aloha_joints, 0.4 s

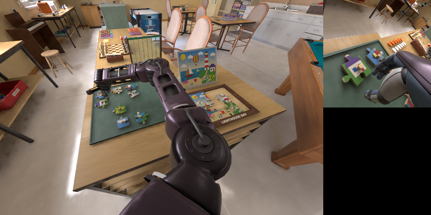R joints 90 51 -103 77 62 -54 58, 623 -323 67, -1 0 -100, 94 -33 -1, 31, tips 13 18 105, 20 61 106, 5 61 105, -9 34 56, -18 33 50. Torso joints 594. Base. Head -60 48. Camera 91 -71 514, 33 -58 -74, -87 -50 0
[1.576, 0.894, -1.793, 1.344, 1.079, -0.951, 1.006, 0.38, 0.013, 0.018, 0.105, 0.020, 0.061, 0.106, 0.005, 0.061, 0.105, -0.009, 0.034, 0.056, -0.018, 0.033, 0.050, 0.594, 0.000, 0.000, 0.000, -1.047, 0.836]

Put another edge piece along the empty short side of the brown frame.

[1.576, 0.697, -1.832, 1.058, 1.243, -0.836, 0.794, 0.38, 0.013, 0.018, 0.105, 0.020, 0.061, 0.106, 0.005, 0.061, 0.105, -0.009, 0.034, 0.056, -0.018, 0.033, 0.050, 0.591, 0.000, 0.000, 0.000, -1.047, 0.836]
